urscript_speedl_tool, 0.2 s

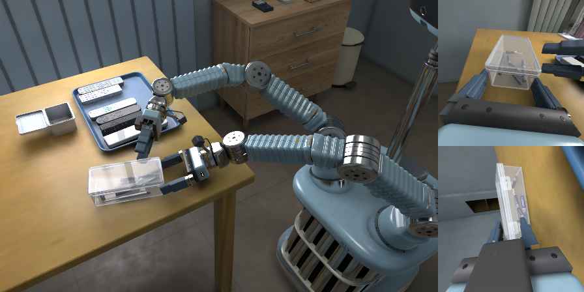R -222 729 763, -20 29 -94, -8 95 31, 39. L -157 761 700, -93 27 -25, -24 7 97, 91. Camera 1540, 0 68 74, 100 0 0

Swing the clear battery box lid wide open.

speedl(in_tool([-0.046, -0.001, -0.003, 0.06, -0.19, 0.04]), a=5) # right
rq_move(149) # right
speedl(in_tool([0.000, 0.000, 0.000, 0.00, 0.00, 0.00]), a=5) # left
rq_move(35) # left
